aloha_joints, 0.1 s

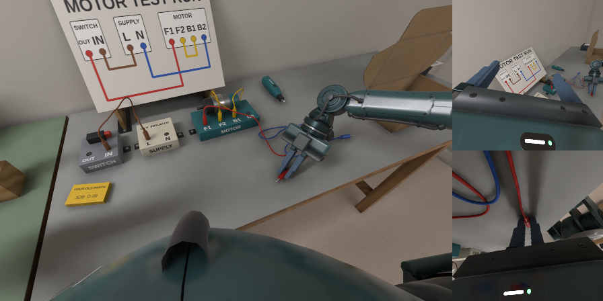R joints 87 60 -107 100 -57 71 85, 379 -214 16, -32 49 -81, -83 -55 0, 12. L joints 53 53 21 138 -97 88 3, 353 256 460, 87 -49 -7, -47 -77 -43, 110. Torso joints 369. Base. Head -9 49. Camera 105 -12 445, 65 -10 -75, -15 -99 0
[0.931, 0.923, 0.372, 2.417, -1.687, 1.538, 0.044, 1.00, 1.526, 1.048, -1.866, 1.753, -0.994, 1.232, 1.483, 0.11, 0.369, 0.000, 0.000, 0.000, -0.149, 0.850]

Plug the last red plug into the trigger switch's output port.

[0.933, 0.924, 0.367, 2.415, -1.688, 1.536, 0.044, 1.00, 1.522, 1.046, -1.867, 1.752, -0.998, 1.219, 1.480, 0.00, 0.369, 0.000, 0.000, 0.000, -0.148, 0.850]
